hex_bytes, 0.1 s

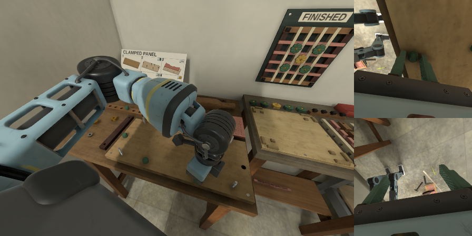R 464 273 -66, 0 100 0, 88 1 -47, 110. L 76 389 164, -1 100 0, 65 0 76, 32. Base. Head 29 41. Camera 1228, 0 66 75, 100 0 0

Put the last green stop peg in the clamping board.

80080080080080080000088380E760800800800B68800800800800800
